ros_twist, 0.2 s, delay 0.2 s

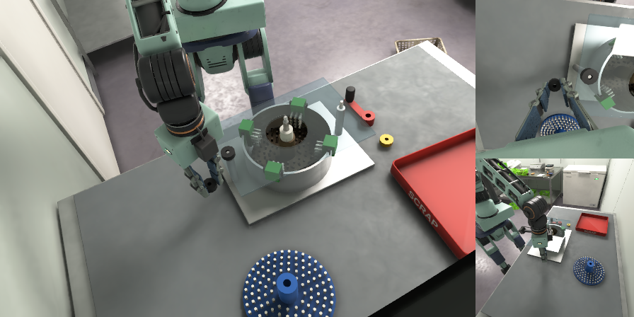R 597 -28 961, -1 0 -100, -62 78 1, 27. Base. Camera 1020 76 1578, -60 -5 -80, 11 98 -14

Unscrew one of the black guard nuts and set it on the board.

twist: {linear: {x: 0.007, y: -0.018, z: -0.101}, angular: {x: 0.01, y: 0.01, z: -0.15}}
gripper: {position: 0.020}
cmd_vel: {linear: {x: 0.000, y: 0.000}, angular: {z: 0.00}}
